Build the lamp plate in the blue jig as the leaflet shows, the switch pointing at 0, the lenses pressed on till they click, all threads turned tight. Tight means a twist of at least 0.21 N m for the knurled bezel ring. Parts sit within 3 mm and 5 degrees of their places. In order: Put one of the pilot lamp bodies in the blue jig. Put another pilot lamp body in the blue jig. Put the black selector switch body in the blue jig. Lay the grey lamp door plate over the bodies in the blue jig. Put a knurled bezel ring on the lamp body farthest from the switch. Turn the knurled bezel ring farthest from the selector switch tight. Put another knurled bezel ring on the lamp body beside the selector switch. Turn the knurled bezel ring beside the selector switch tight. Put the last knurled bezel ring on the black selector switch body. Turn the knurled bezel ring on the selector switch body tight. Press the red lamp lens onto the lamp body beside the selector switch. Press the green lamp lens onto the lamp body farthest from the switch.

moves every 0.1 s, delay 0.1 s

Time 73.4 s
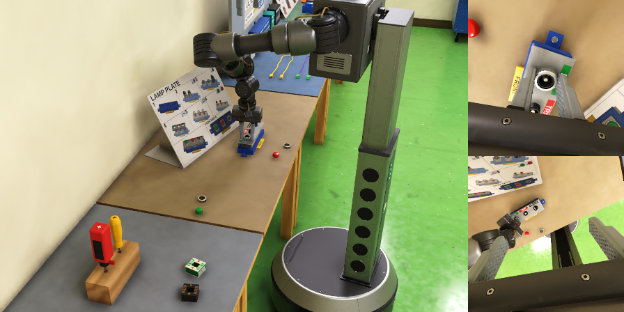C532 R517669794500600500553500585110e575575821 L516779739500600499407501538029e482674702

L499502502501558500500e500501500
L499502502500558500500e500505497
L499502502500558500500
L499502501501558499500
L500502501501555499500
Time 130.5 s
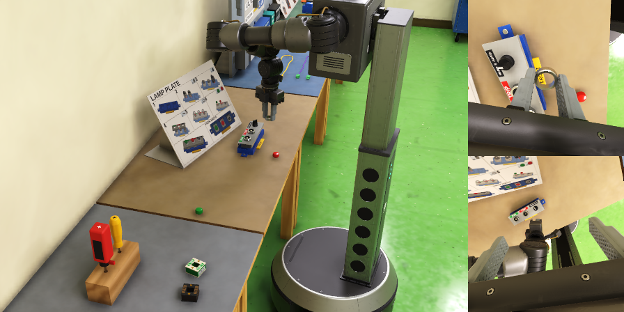C532 R516670794500600500553500585110e575575821 L536767761500600500585500447029e491673729

L478500518500446500500e497500495
L478500518501446500500e498502495
L479502517501448500500
L481503515500451500500
L485505511500461500500
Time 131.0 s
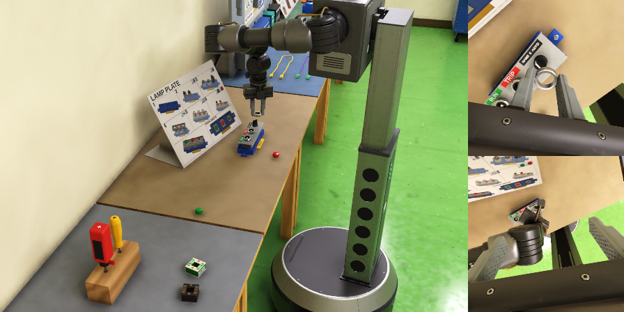C532 R516669794500600500553500585110e575575821 L525768769500600500593500537029e490675726

L490506508500473501500
L495504504500487501500
L498502502
hold
L500500500500500500500
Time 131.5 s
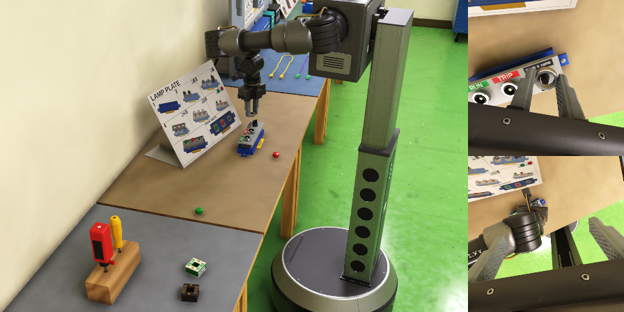C532 R516670794500600500553500585110e575575821 L521770772500600500576500565029e490677726

hold
L501500498
L503500496
L506500493
L507500491
L507501491
L506501493
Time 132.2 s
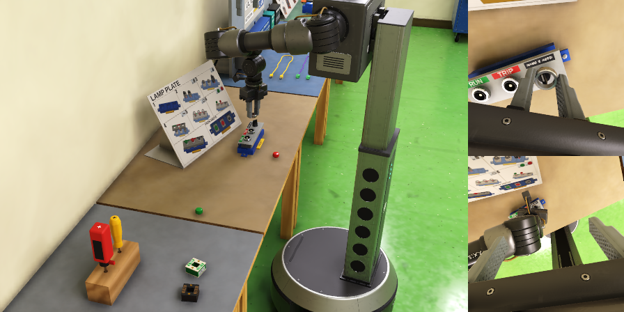C532 R516670794500600500553500585110e575575821 L523770769500600500576500565029e490678725

L503502496
L501505499
L500508500
L501510500
L501510500
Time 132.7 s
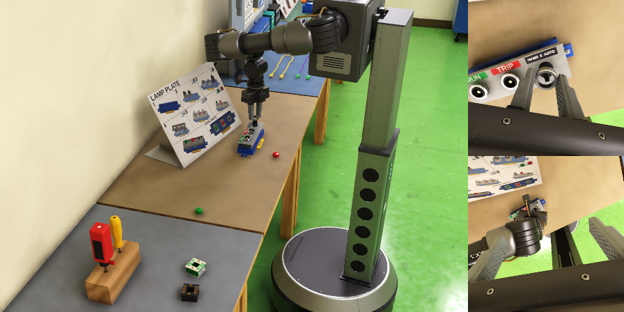C532 R516670794500600500553500585110e575575821 L524772768500600500576500565029e490680724

L500509500
L500507500
L500507500e501503500
L500507500e500501500
L500507500
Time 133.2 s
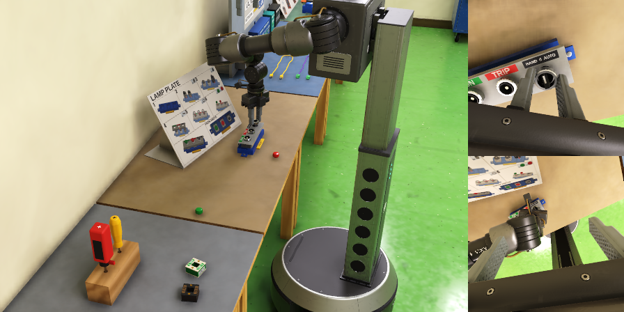C532 R516670794500600500553500585110e575575821 L524777768500600500576500565029e491683724

L500505500
hold
hold
hold
L500502500500522500500
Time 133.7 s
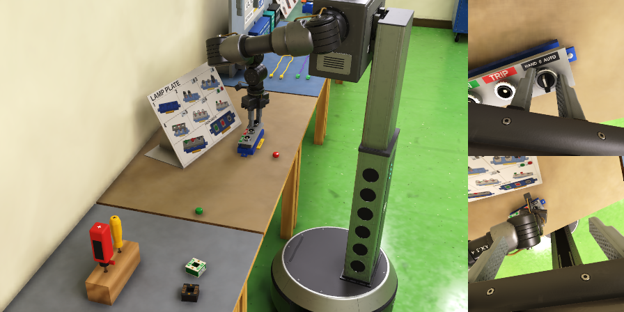C532 R516669794500600500553500585110e575575821 L524778768500600500576500565029e491683724

L500502500500545500500
L500502500500557500500e500487508
L500502500500557500500
L500502501500557500500
L500502501500557500500e502487510
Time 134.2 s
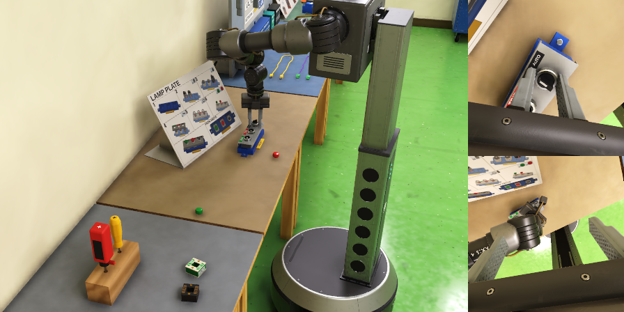C532 R516670794500600500553500585110e575575821 L524778768500600500598500482029e491678727

L500502500500558500500
L500502500500558500500
L500502501500559500500e503486511
L500502501500558500500e503490509
L500502501500558500500e501495504
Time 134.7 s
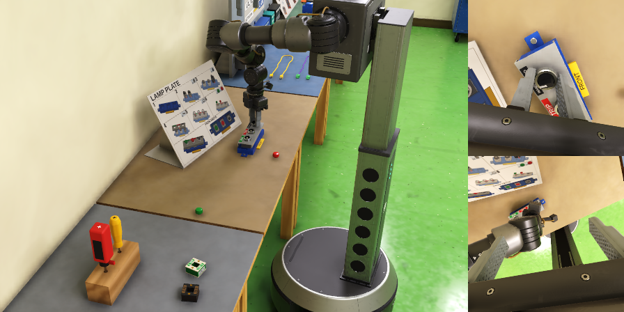C532 R516670794500600500553500585110e575575821 L524778768500600500537499407029e492671732

L500502501501558500500e501499502
L500502501501558500500e500500500
L500502501500558500500e500501500
L500502501500558500500e500503499
L500502501500558500500e500501500
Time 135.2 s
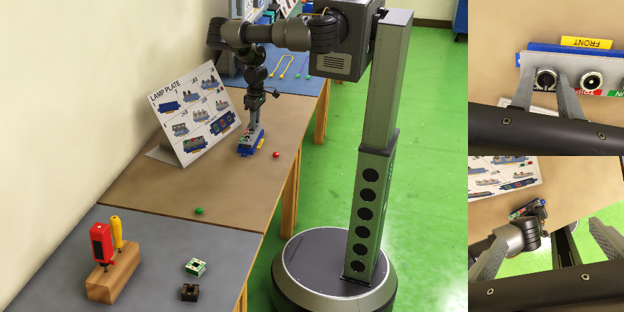C532 R516669794500600500553500585110e575575821 L524778768500600499441500419029e492670733

L500502501501558500500e500502499
L500502501501558500500e500500500
L500502501500558500500e500503499
L500502501500558500500e500503499
L500502501500559499500e499504497
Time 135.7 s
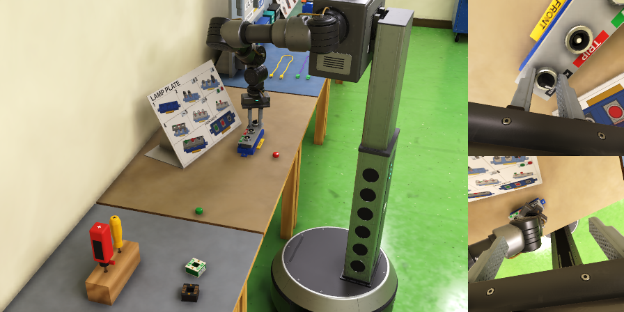C532 R516669794500600500553500585110e575575821 L524778768500600500400500507029e492671733

L500502501500559499500
L500502501500558500500e500501500
L500502501500558500500e500501500
L500502501500557500500e499504497
L500502501500558500500
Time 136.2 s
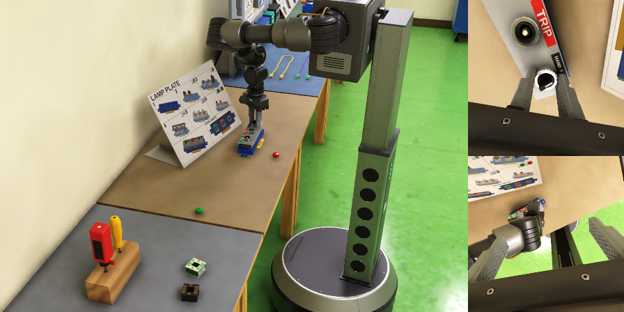C532 R516669794500600500553500585110e575575821 L524778768500600500454500589029e492670732

L500502501500558500500
L500502501500554500500
L500502501500535500500
L500501501500515500500
hold
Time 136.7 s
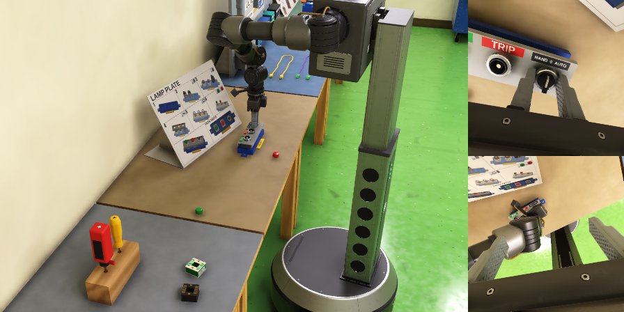C532 R517670794500600500553500585110e575575821 L524778768500600500523500597029e493667735

hold
hold
L500502500500500500510
L500502500500500500508
hold
L500500501
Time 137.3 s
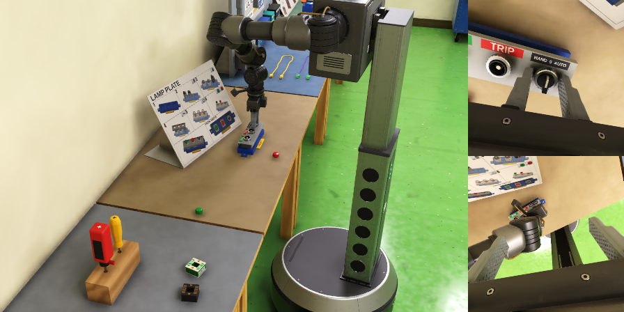C532 R516670794500600500553500585110e575575821 L524779768500600500524500597039e493667735

L500499500500488500500
L500499500500467500500
L501500499500451500500
L500500500500444500500
L500500500500443500500
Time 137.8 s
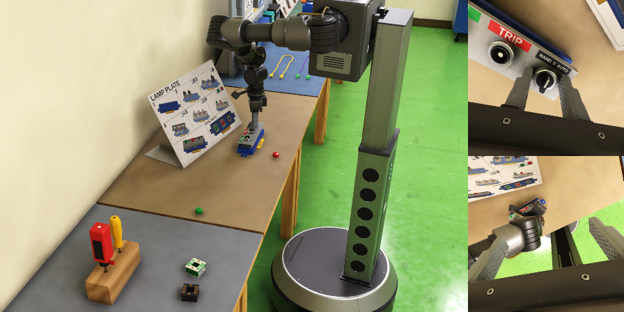C532 R516669794500600500553500585110e575575821 L524779768500600500475500597037e492671732

L500500500500444500500
L501501500500444500500
L500500500500444501500
L500500500500444501500e500512494
L500500500500444500500
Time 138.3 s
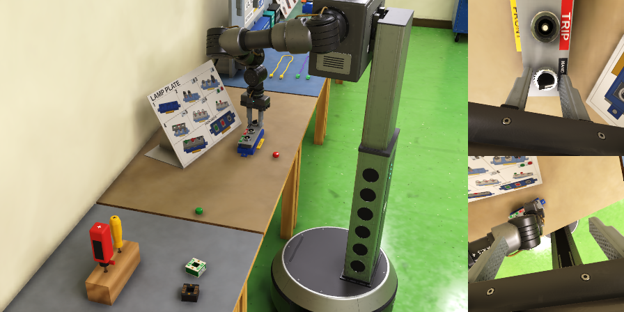C532 R516669794500600500553500585110e575575821 L524779768500600500405500532037e491679727

L500500500500444500500
L500500500500444500500
L501500500500444500500
L500500500500444501500e501506498
L500500500500444501500e501499502
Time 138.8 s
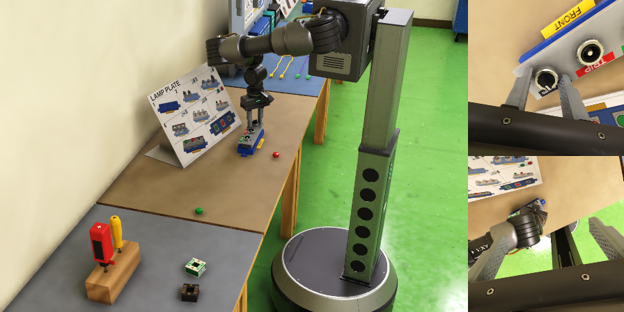C532 R516670794500600500553500585110e575575821 L524779768501600500421501438037e491685723

L500500500500443500500
L501500501500443500500e500498501
L500501500500444500500
L500500500500444500500e500496503
L500500499500444500500e500499501
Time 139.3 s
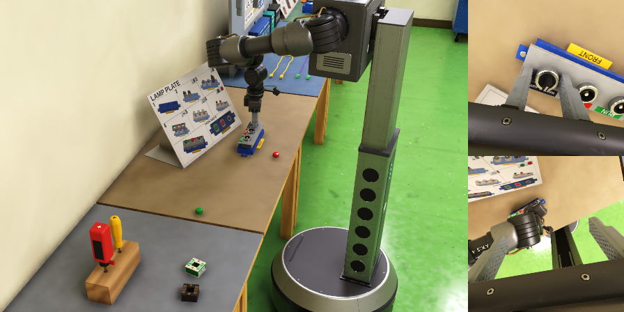C532 R516670794500600500553500585110e575575821 L524779768500600500509500400037e492685724

L500499500500444500500e500498502
L501500500500444500500e500500501
L500500500500444500500
L500500500500444500500e500498501
L500500500500443500500
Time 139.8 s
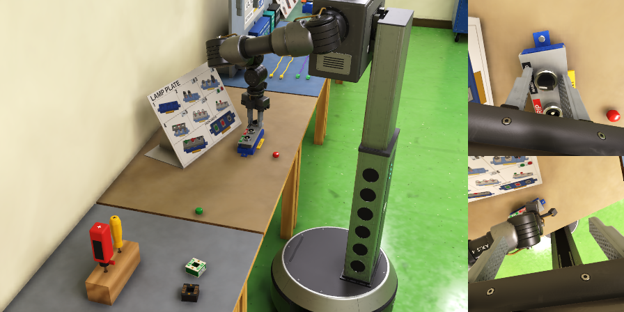C532 R516670794500600500553500585110e575575821 L524779768500600500589500454037e492685724

L500500500500444500500e500496503
L501500500500444500500e500499501
L500499500500444500500
L500500500500455500463
L500500499500476500500
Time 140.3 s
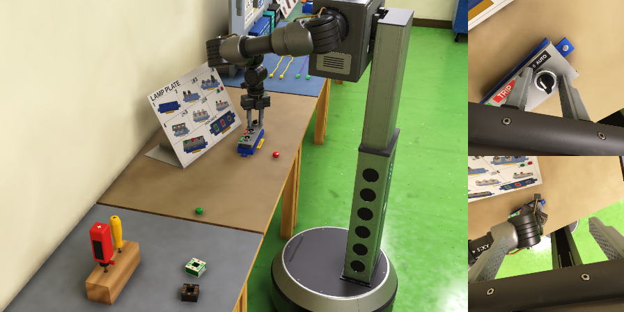C532 R516669794500600500553500585110e575575821 L524779768500600500588500548037e492686723

L500500500
hold
hold
hold
L500500500500513500500
L500500500500534500500e499490506
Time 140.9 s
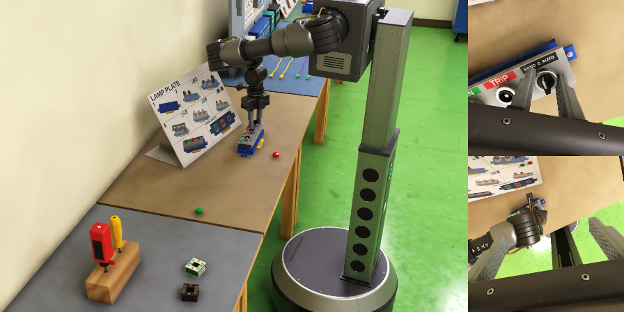C532 R516670794500600500553500585110e575575821 L524779768500600500582500557029e492686723

L500500500500551500500
L500500500500557500500
L500500500500557500500e500486509
L500500500500557500500
L500500500500557500500
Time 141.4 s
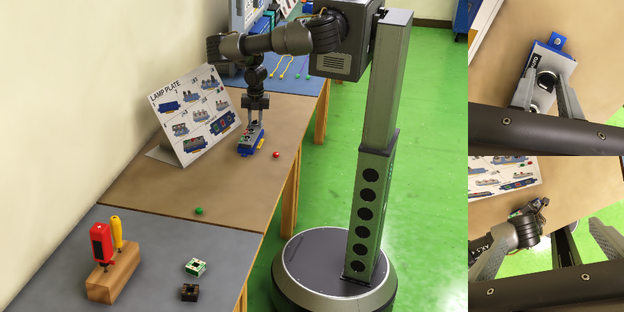C532 R516669794500600500553500585110e575575821 L524779768500600500596500471029e491679727

L499500500500558500500
L499500500500558500500e502484511
L499500500500558500500
L499500501500557501500
L499500501500557501500
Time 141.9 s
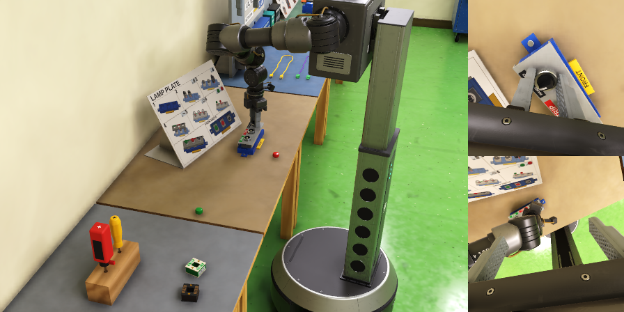C532 R516669794500600500553500585110e575575821 L525779768501600500526500403029e492672731

L499500501500558500500e501494504
L499500501500558500500e500500500
L499500501500557500500e500503499
L499500501501558500500e500500500
L499500501501557500500e500500500
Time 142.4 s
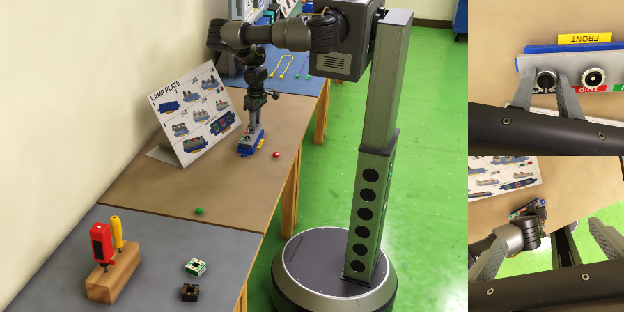C532 R516670794500600500553500585110e575575821 L525779768501600499431500427029e492671732

L499500501501557500500e500500500
L499500501500558500500e500500500
L500500501500558500500e500500500
L500500501500558500500e500500500
L500500501501558500500e500502499
